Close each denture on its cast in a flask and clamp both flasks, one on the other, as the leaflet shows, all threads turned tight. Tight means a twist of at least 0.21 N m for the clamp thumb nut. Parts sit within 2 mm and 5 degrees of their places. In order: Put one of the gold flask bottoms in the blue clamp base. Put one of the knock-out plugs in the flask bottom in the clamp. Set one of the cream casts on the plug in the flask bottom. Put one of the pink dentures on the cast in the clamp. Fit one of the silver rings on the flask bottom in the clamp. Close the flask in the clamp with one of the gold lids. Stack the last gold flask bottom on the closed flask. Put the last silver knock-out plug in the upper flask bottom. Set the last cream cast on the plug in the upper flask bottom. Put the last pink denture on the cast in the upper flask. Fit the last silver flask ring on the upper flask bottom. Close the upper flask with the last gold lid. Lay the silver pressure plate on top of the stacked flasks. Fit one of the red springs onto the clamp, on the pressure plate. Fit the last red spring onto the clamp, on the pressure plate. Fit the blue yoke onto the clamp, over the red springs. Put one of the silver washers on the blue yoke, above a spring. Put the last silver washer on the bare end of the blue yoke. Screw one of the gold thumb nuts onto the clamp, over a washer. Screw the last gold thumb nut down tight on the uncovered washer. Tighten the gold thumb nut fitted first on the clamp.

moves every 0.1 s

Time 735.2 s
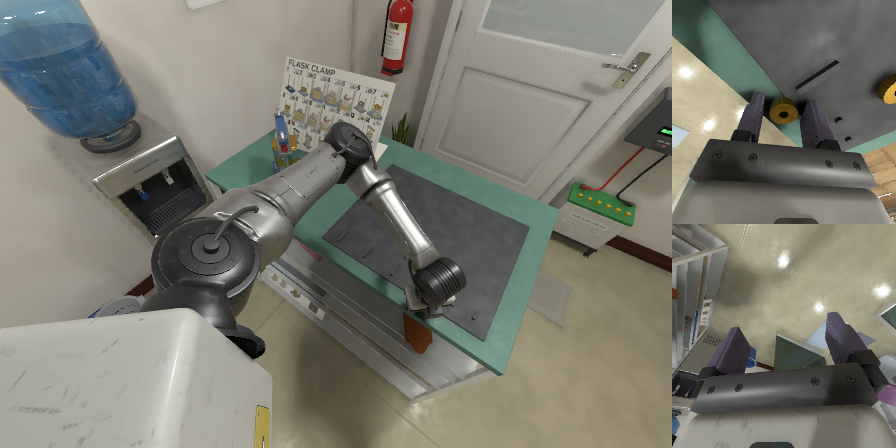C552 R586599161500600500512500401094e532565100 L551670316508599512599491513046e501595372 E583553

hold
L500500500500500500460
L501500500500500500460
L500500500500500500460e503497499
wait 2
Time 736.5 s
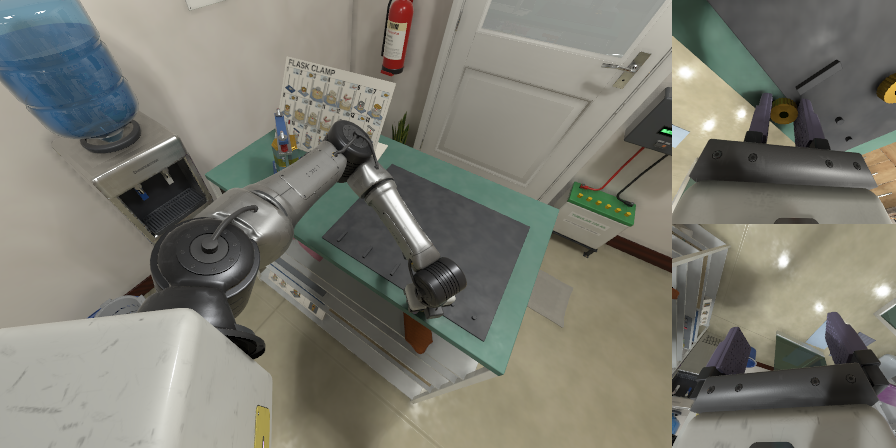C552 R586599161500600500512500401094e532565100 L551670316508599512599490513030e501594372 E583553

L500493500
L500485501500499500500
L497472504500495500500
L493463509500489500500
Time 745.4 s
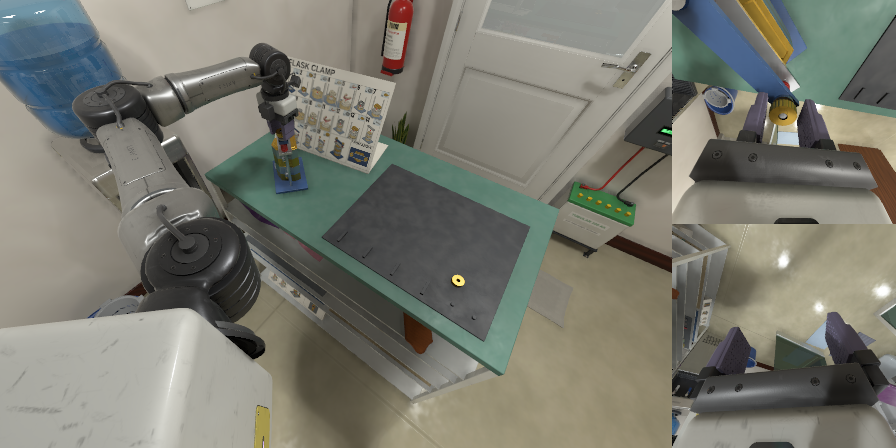C552 R586599161500600500512500401094e532564100 L460617422500600500581500441039e402571364 E583553

hold
hold
hold
L500500500500475500500
L500500500500450500500e501500501
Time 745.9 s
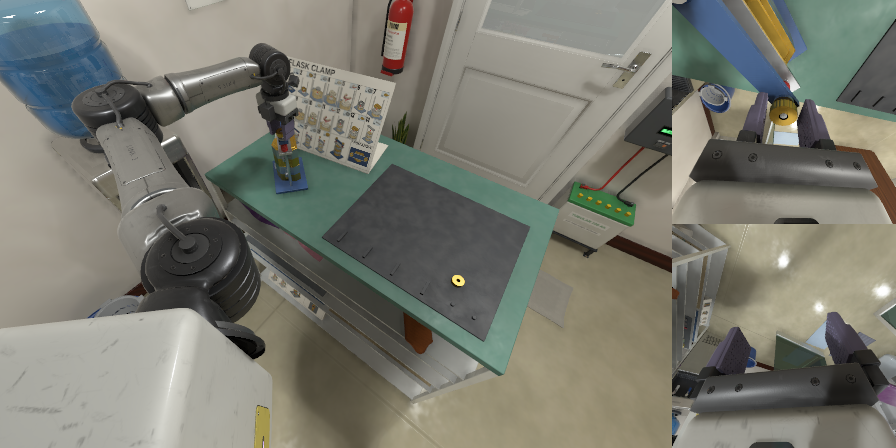C552 R586599161500600500512500401094e532564100 L460617422500600500589500454039e402571364 E583553

L500499500500441500500
L500500500500441500500e500500500
L500500500500441500500
L500500500500440500500e500500500
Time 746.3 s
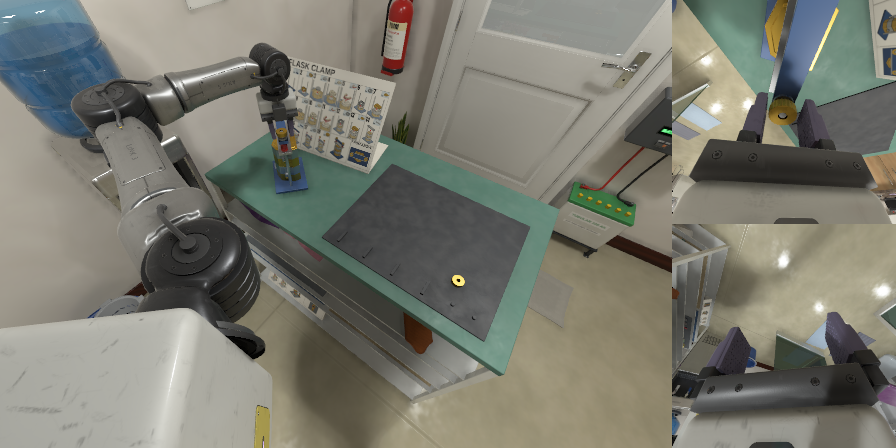C552 R586599161500600500512500401094e532564100 L460617422500600500592500539039e402570364 E583553

L500500500500440500500
L500500500500441500500e500500500
L500500500500441500500
L501500500500440499500e500499500
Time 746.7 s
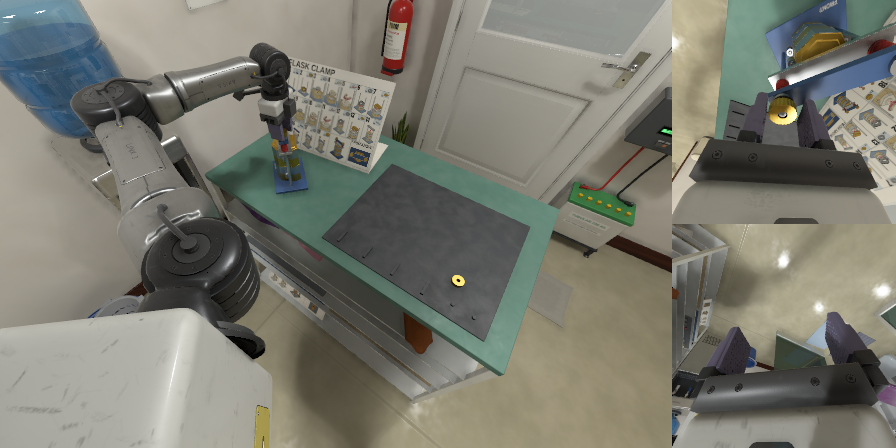C552 R586599161500600500512500401094e532564100 L460617422500600500527500596039e402570364 E583553

L500500500500441500500e499499499
L500500500500441500500
L500500500500441500500e500499500
L500500500500440500500
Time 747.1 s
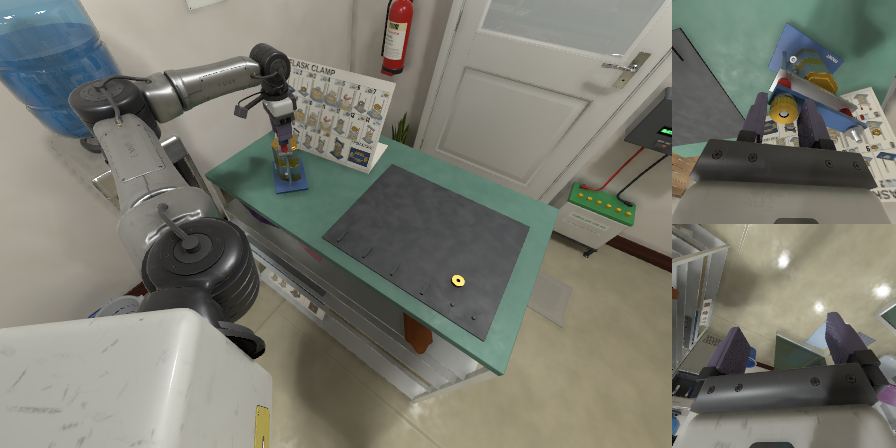C552 R586599161500600500512500401094e532565100 L460617422500600500443500582039e402569364 E583553

L499500500500440500500e500499500
L499500500500441500500e500499500
L500500500500441500500e500499500
L500500499500441500500e500498500
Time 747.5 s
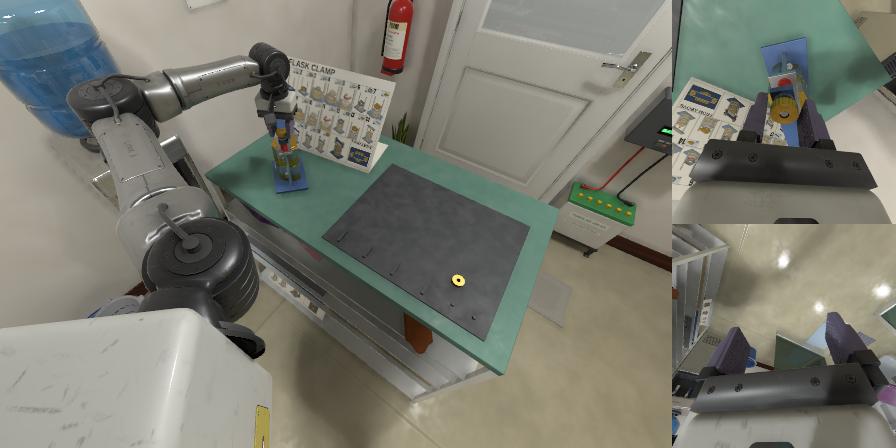C552 R586599161500600500512500401094e532564100 L459617422500600500400500506039e402568363 E583553

L501500500500441500500e500499500
L500500500500440500500
L500500500500440500500e500499500
L500500500500441500500
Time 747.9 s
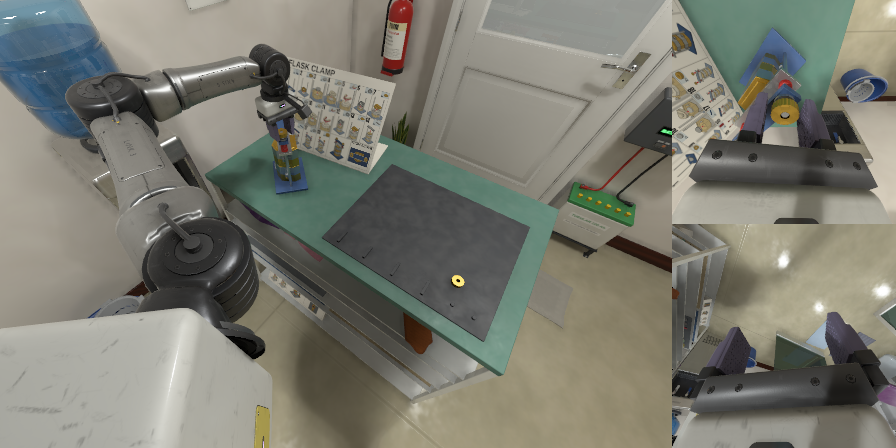C552 R586599161500600500512500401094e532565100 L460618422500600500425500434039e402568363 E583553

L500500500500441500500e500499500
L500500500499441500500
L500500500499441500500e501496500
L500500500500445500482
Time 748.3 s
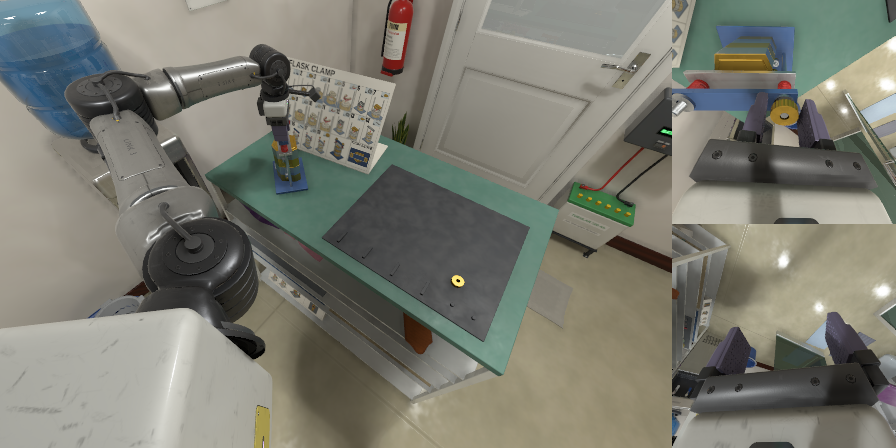C552 R586599161500600500512500401094e532565100 L460617422500600500514500401039e402566363 E583553

L500500500500465500500
L500500500500487500500
hold
hold
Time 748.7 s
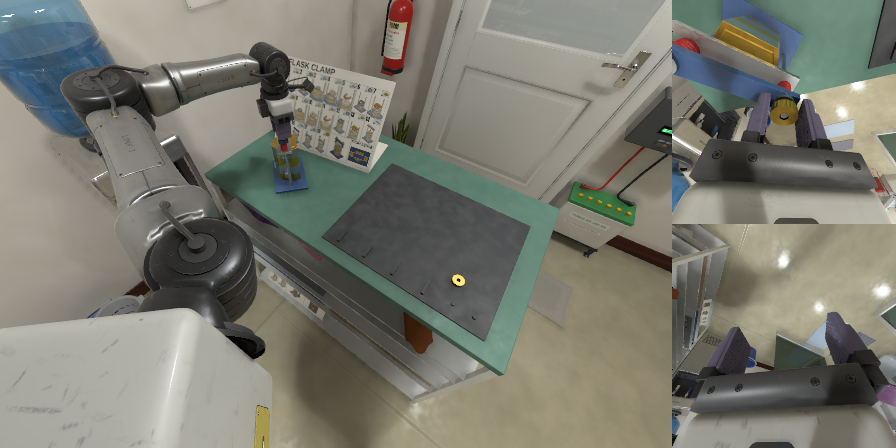C552 R586599161500600500512500401094e532564100 L460617421500600500544500410031e402564363 E583553

hold
L499500500500504500500e499504500
L499500500500525500500e499505500
L499500500500547500500
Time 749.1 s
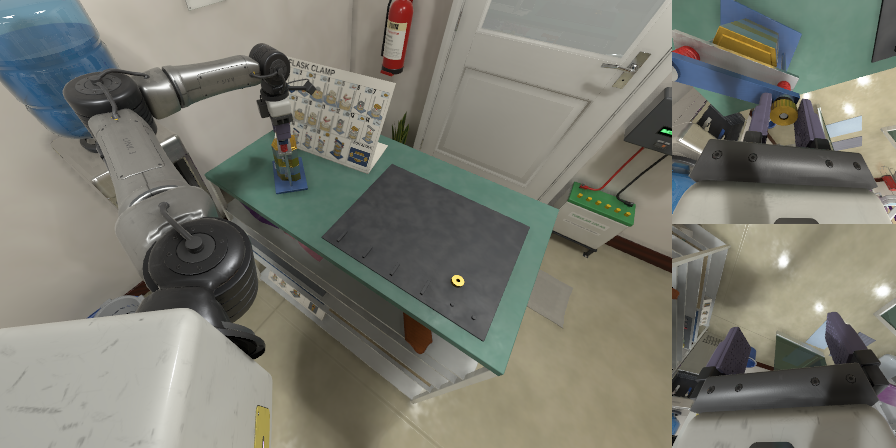C552 R586599161500600500512500401094e532564100 L460617421500600500530500405031e402566363 E583553

L499500500500558500500e500502500
L499500500500559500500e499506500
L499500501500559500500
L499500501500560500500e500501500
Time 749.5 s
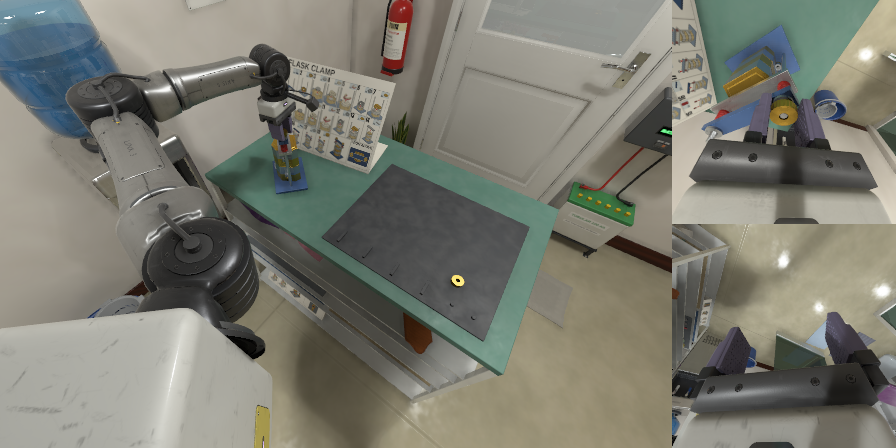C552 R586599161500600500512500401094e532565100 L460618421500600500446500416031e402568363 E583553

L499500501500560500500
L500500502501560500500e500503500
L500500502501559500500
L500500502501559500500e500505501
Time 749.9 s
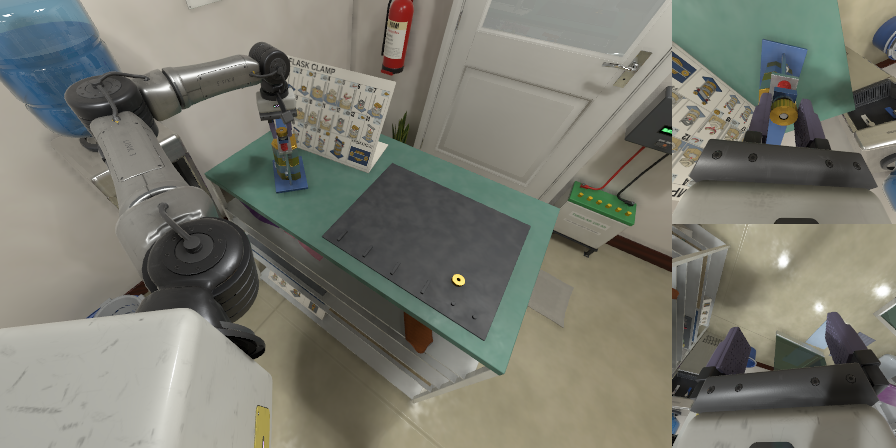C552 R586599161500600500512500401094e532564101 L459617421500600500401500489031e402567363 E583553

Re500499500 L500500502500560500500
L501500502500560500500
L501500502500560499500
L501500502501560499500
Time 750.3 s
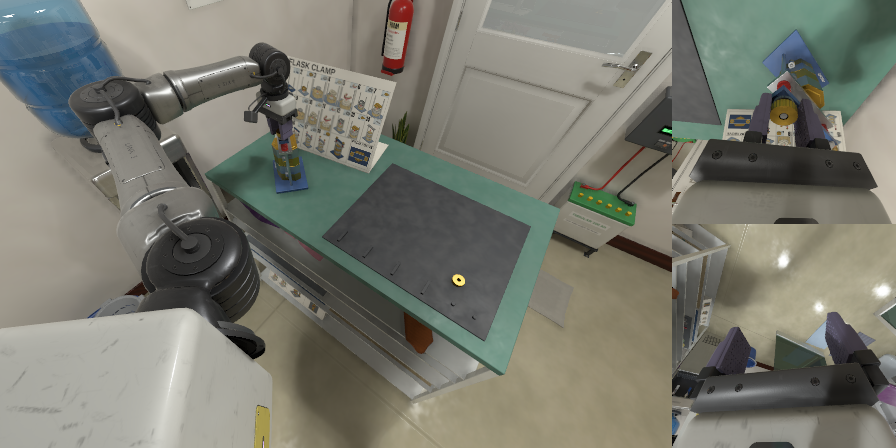C552 R586599161500600500512500401094e532564100 L459617421500600499429500571031e402569363 E583553

L501500502501560499500e500500500
L502500501500560499500
L502500501500560500500e501503501
L502500501500559500500
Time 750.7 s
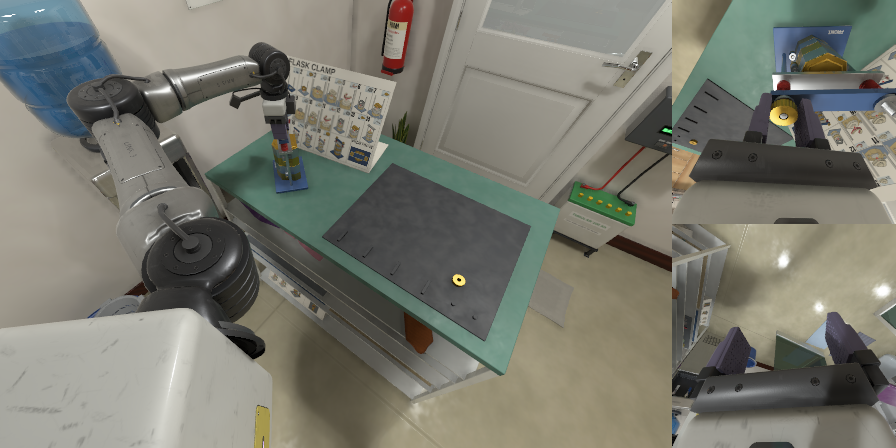C552 R586599161500600500512500401094e532564100 L459617421499600500511500599031e402569363 E583553

L502500501500559499500e500503500
L502500500500560499500
L502500500500560500500e500502500
L502500500500560500500
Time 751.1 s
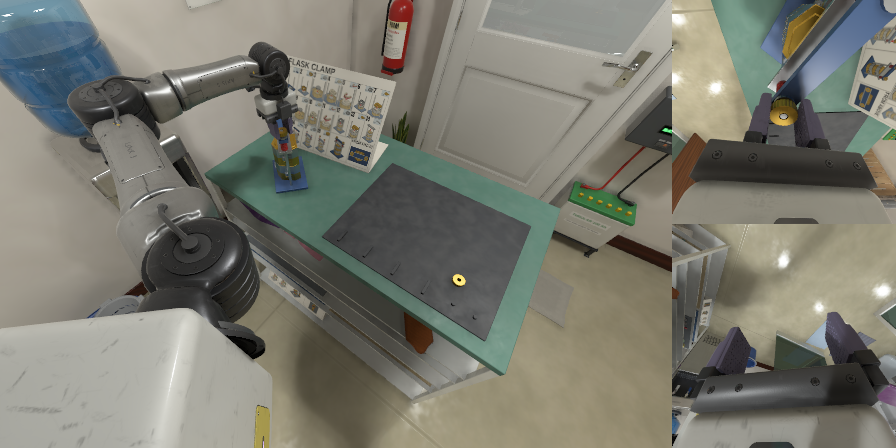C552 R586598161500600500512500401094e532564100 L459617422500600500584500554031e402569363 E583553

L501500500500560500500e500502500
L501500499500560500500
L501500499500559500500e499504500
Re500497500 L501500499499555500510
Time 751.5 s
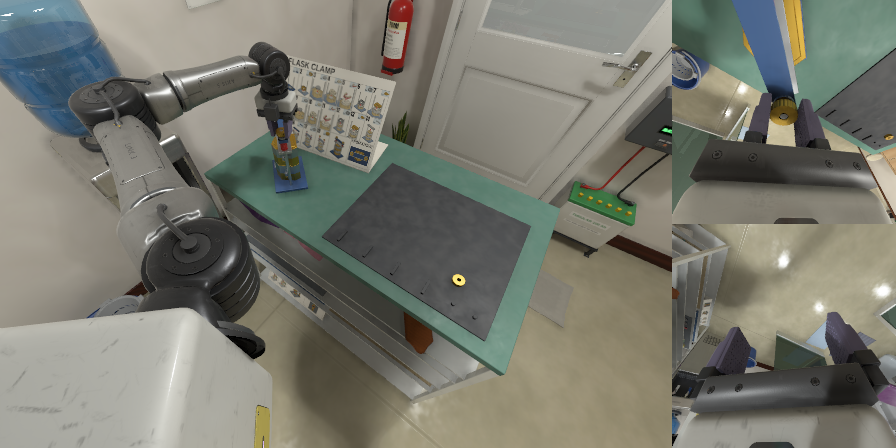C552 R586599161500600500512500401094e532564100 L459618422500600501595500469031e402571363 E583553

L501500499499535500508e500501500
Re500503500 L500500500500513500500
hold
hold
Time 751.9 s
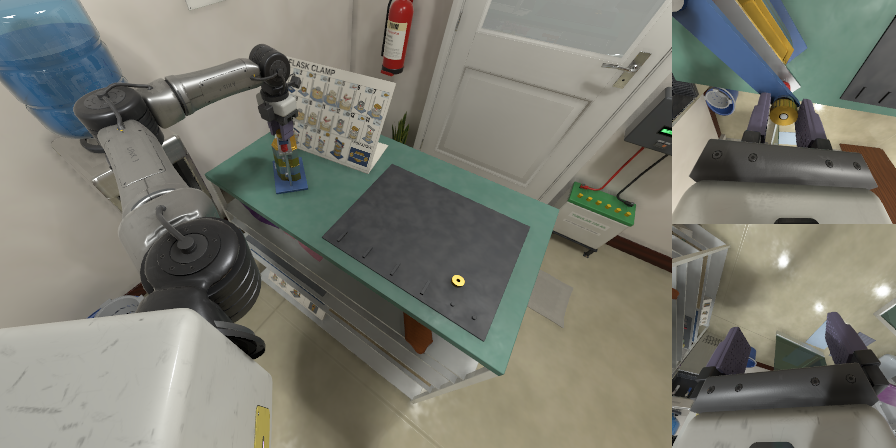C552 R586599161500600500512500401094e532565100 L460618422500600500580500441033e402572363 E583553

hold
hold
hold
L500500500500475500500
L500500500500450500500
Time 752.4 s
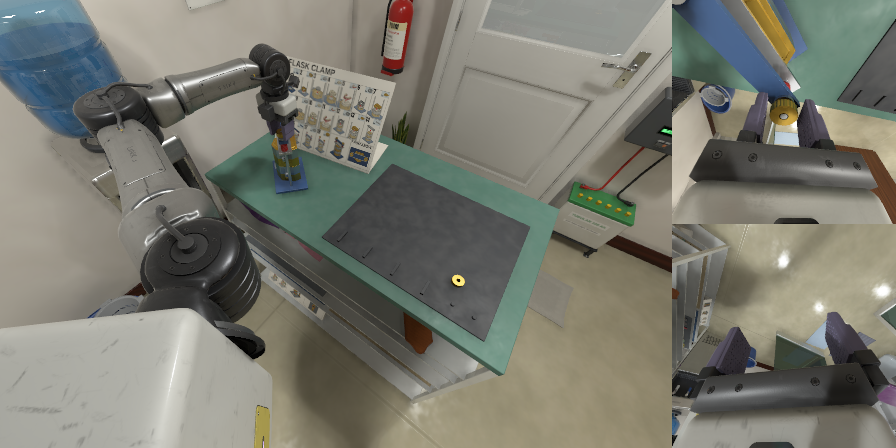C552 R586599161500600500512500401094e532565100 L459618422500600500583500444039e402572363 E583553

L500500500500441500500e500497500
L500500500500441500500
L500500500500441500500e500500500
L500500500500441500500
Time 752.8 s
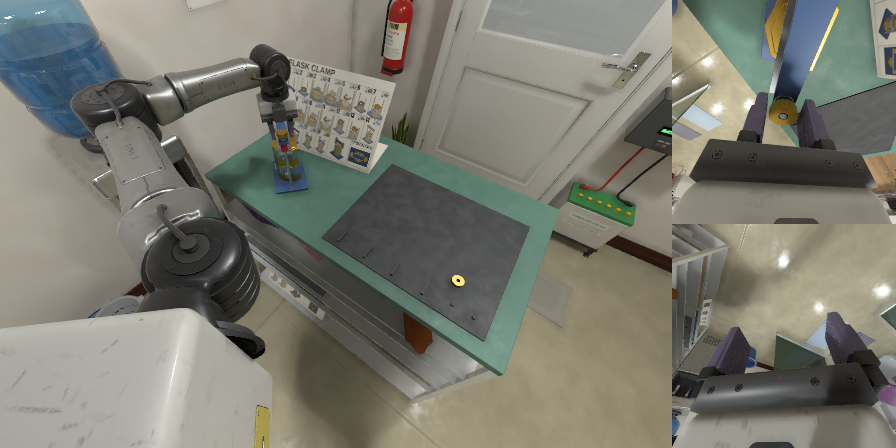C552 R586599161500600500512500401094e532565100 L459618422500600500592500538039e402571363 E583553

L500500500500440499500e500499500
L500500500500440500500e500500500
L500500500500440500500
L500500500500441500500e500499500
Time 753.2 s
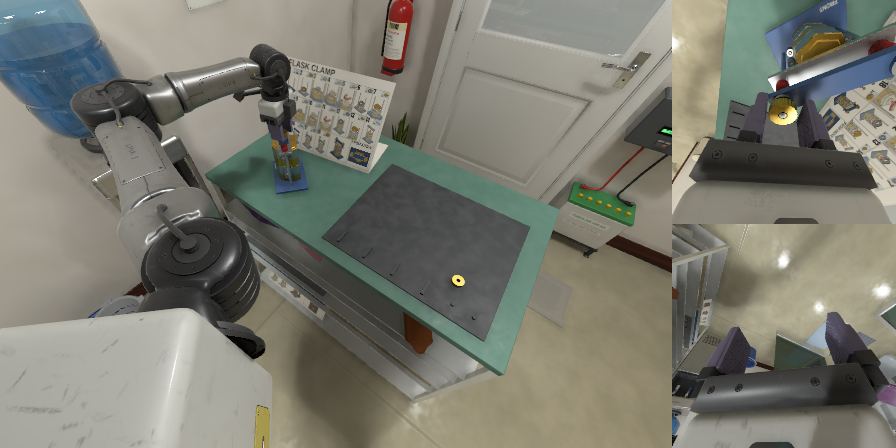C552 R586599161500600500512500401094e532564100 L459618422500600500538500592039e402570364 E583553

L500500500500441500500
L500500500500441500500e500500500
L500500500500440500500
L500500500500440500500e499499499
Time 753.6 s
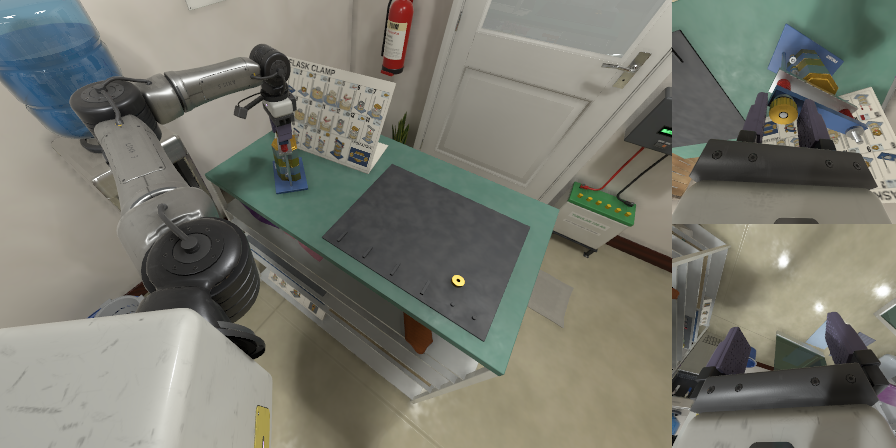C552 R586599161500600500512500401094e532565100 L460618422500600500443500582039e402569364 E583553

L500500500500441500500
L500500500500441500500e500500500
L500500500500440500500
L500500500500440500500e500499500
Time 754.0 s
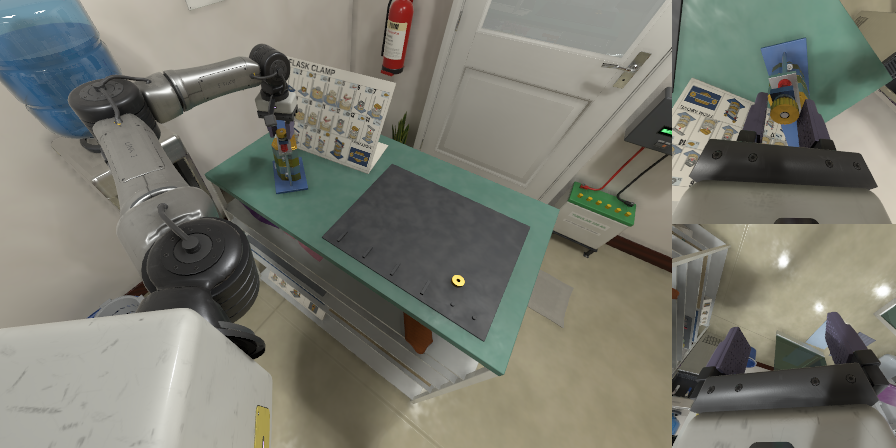C552 R586599161500600500512500401094e532565100 L460618422500600500400500507039e402568363 E583553

L500499500500441500500
L500500500500441500500e500499500
L500500500500441500500
L500500500500440500500e500499500
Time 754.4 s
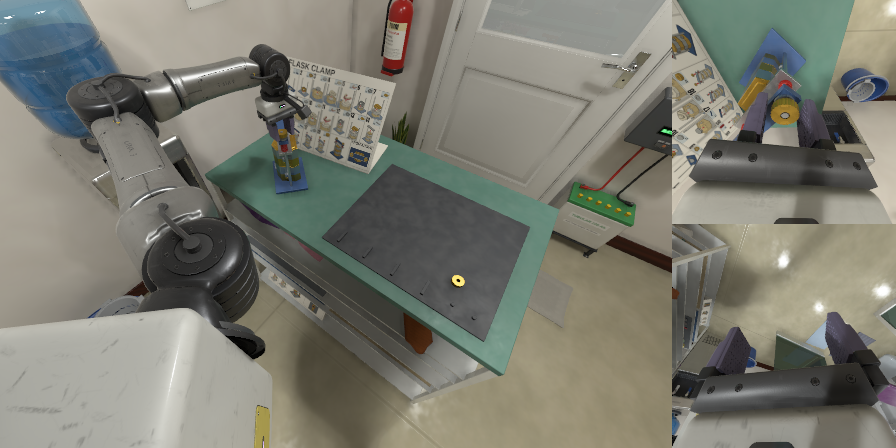C552 R586599161500600500512500401094e532565100 L459618422500600500432500427039e402568363 E583553

L500500500500440500500
L500500500500441500500e500499500
L500500500500441500500
L500500500499445500482e500499500
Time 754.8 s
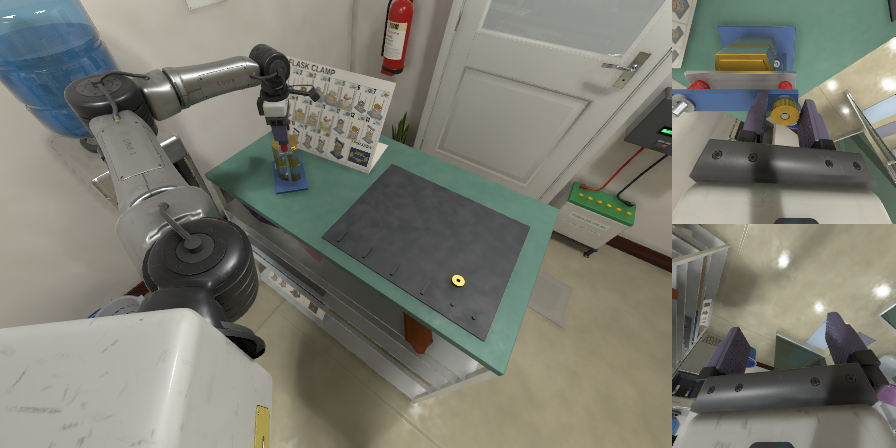C552 R586599161500600500512500401094e532565100 L459618422500600500514500401039e402566363 E583553

L500500500499465500500
L500500500500487500500
hold
hold
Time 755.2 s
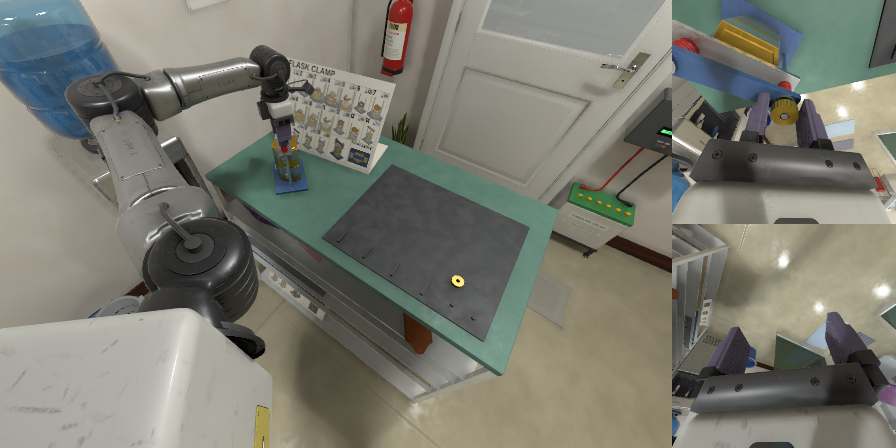C552 R586600161500600500512500401094e532565100 L459618421500600500544500410032e402567363 E583553

hold
L500500501500504500500
L500500501500525500500
L500500501500547500500e500503500
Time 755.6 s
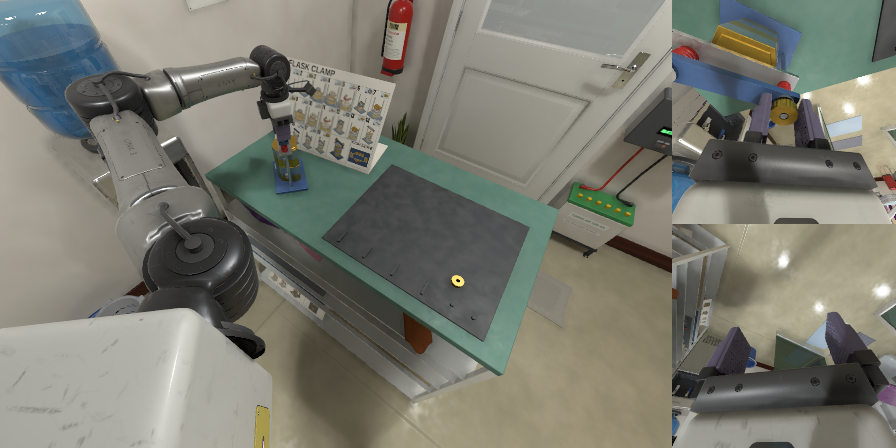C552 R586600161500600500512500401094e532565100 L459618421500600500530500405031e402567363 E583553

L500500501500558500500
L500500501500560500500e500503500
L500500501500560500500
L500500501500560500500e500503500
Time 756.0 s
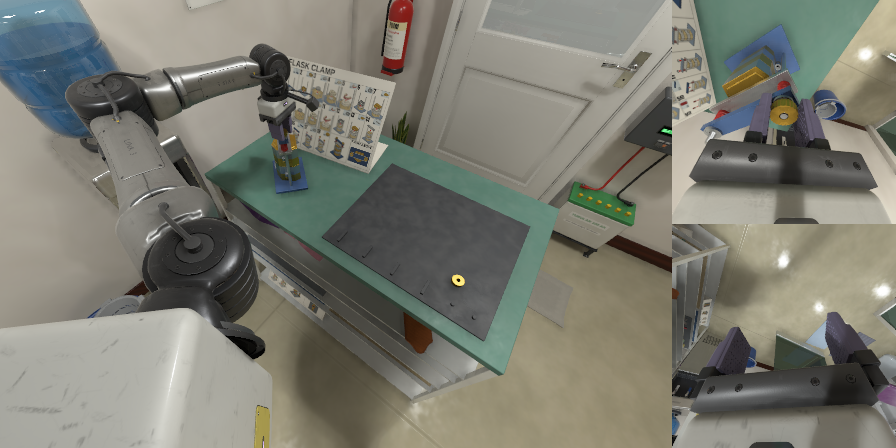C552 R586599161500600500512500401094e532564100 L459618421500600500447500416031e402567364 E583553

L500500501500561500500
L500500502500561500500e500503500
L500500502500560500500
L500500502501560499500e499505500
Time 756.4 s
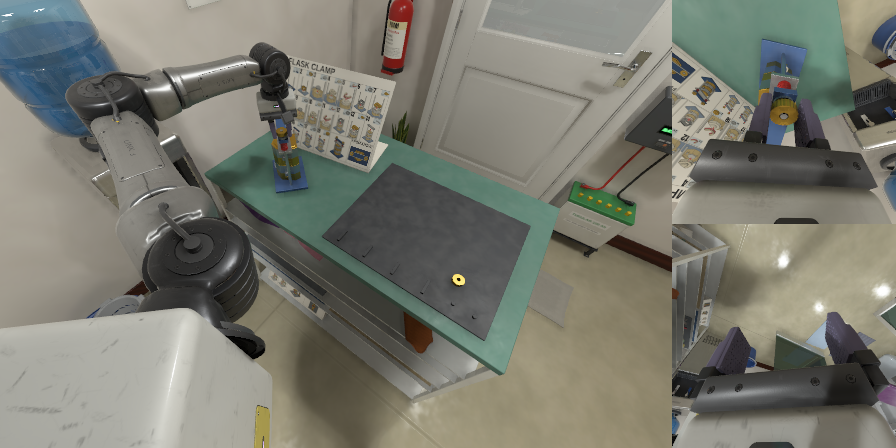C552 R586598161500600500512500401094e532564101 L459617421500600499401499489031e402567364 E583553

L500500502501560499500
L500500502500560500500e500502500
L500500502500561500500
L501500502500561500500e500504500
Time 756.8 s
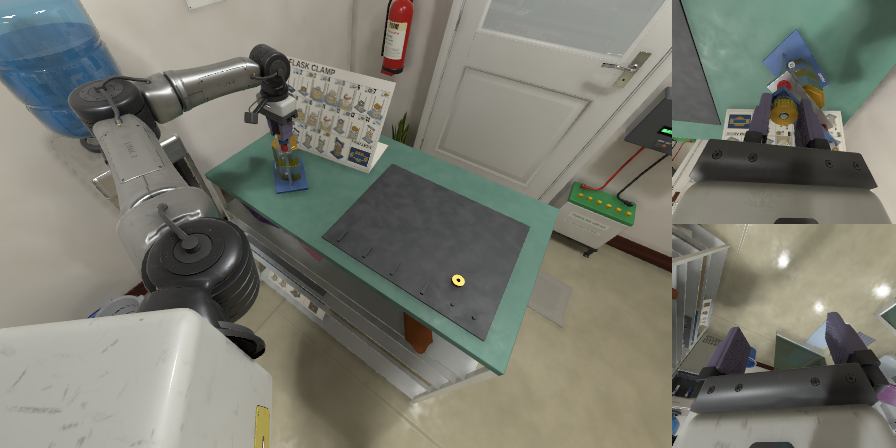C552 R586599161500600500512500401094e532565100 L459618421500600500429500571030e402569363 E583553

L501500501500560499500
L501500501500560499500e500502500
L501500501500561500500
L501500501500561500500e500503500
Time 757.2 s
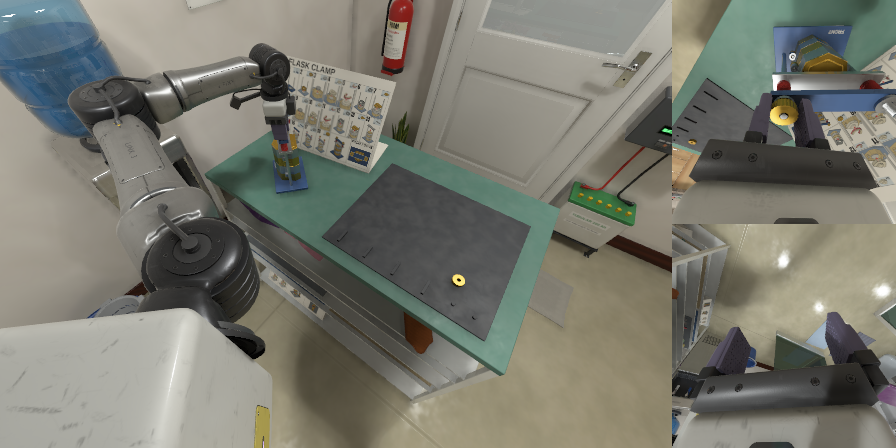C552 R586599161500600500512500401094e532564100 L459617421500600500511500599030e402569363 E583553

L501500501500560500500
L501500501500560500500e500502500
L501500501500560499500
L501500501500560500500e500502500
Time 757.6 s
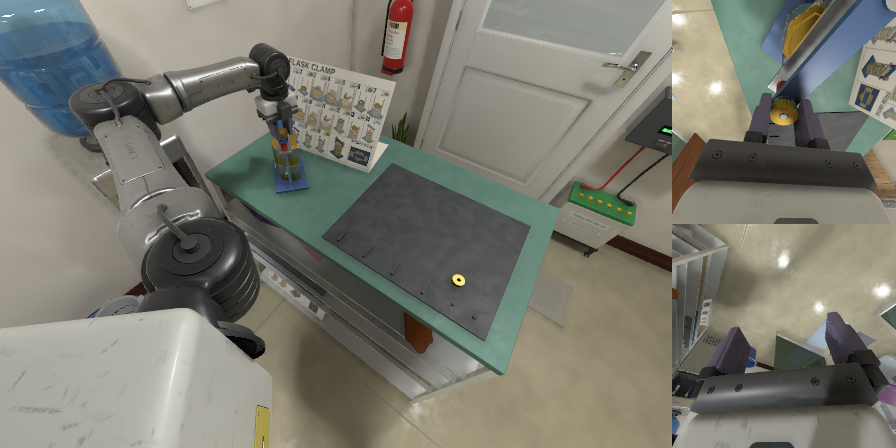C552 R586599161500600500512500401094e532564100 L459617421500600500584500554030e402570363 E583553

L501500501500560500500
L500500501500560500500e500503500
L500500501500559500500
L500500501500555500510e499503500
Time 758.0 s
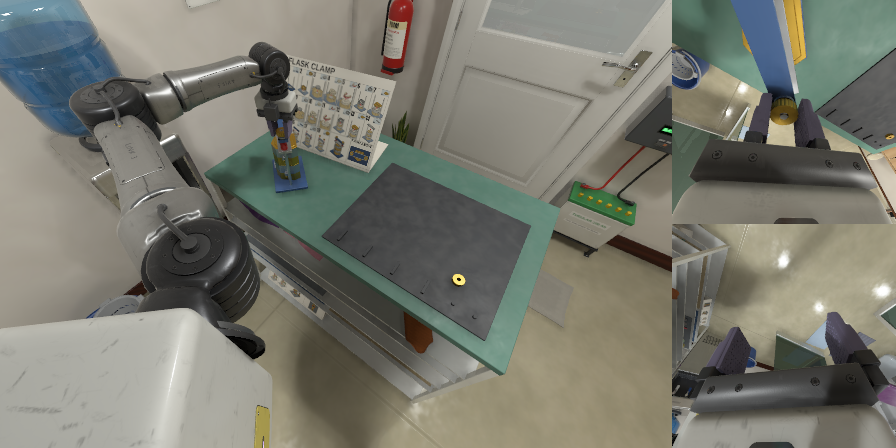C552 R586598161500600500512500401094e532564101 L459617421500600500595500468030e402569363 E583553

Re500497500 L500500501500535500508
L500500501500513500500e500501500
hold
hold
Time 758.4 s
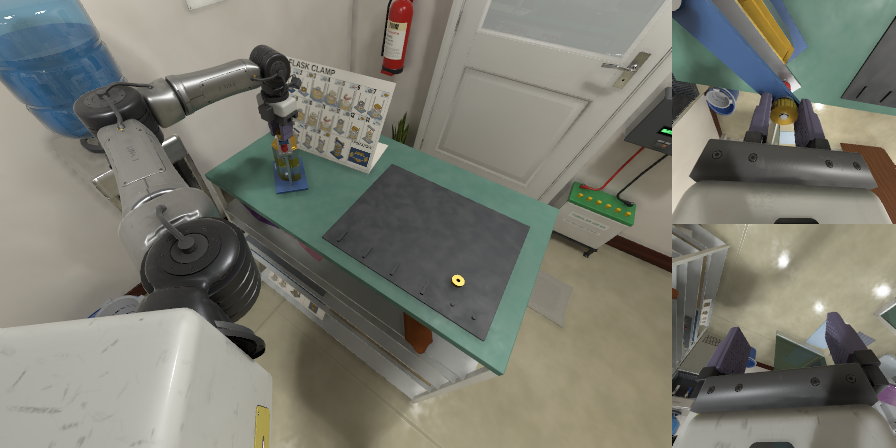C552 R586599161500600500512500401094e532564100 L459618421500600500580500440030e402572364 E583553

hold
hold
hold
hold
hold
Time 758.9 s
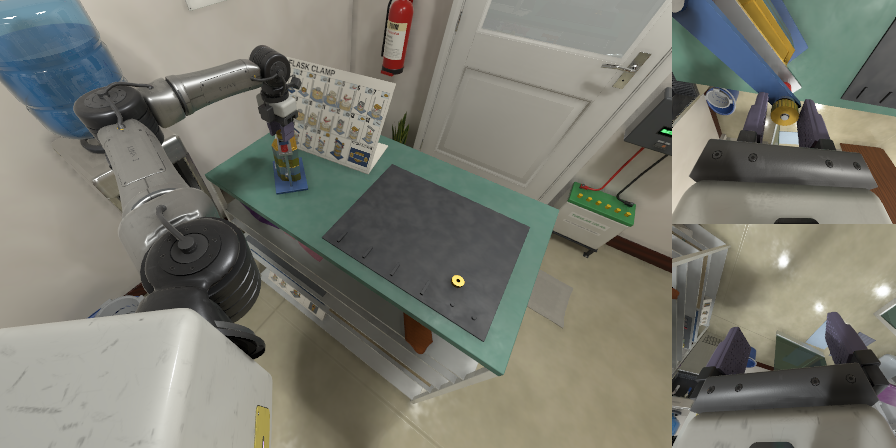C552 R586600161500600500512500401094e532565100 L459618422500600500580500440038e402572364 E583553

L500500500500475500500
L500500500500450500500e500499500
L500500500500441500500
L500500499500441500500e500499500
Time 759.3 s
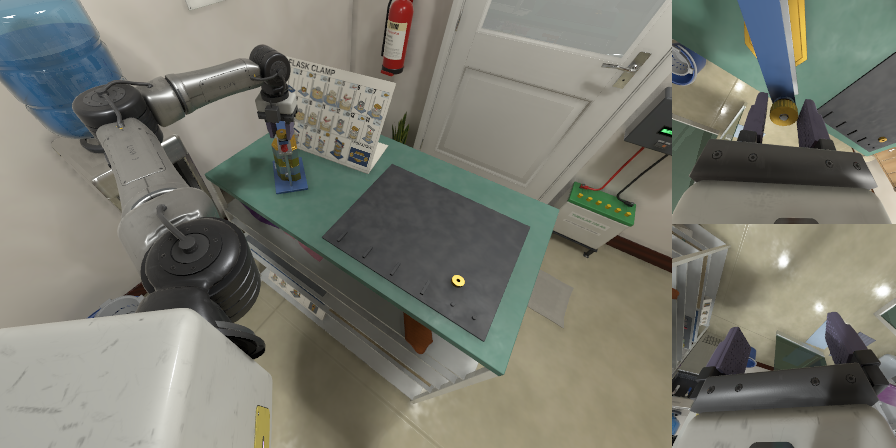C552 R586599161500600500512500401094e532564100 L459618422500600500599500484038e402571364 E583553

L500499500500441500500
L500500500500440500500e501501501
L500500500500440500500
L500500500500441500500e499499499
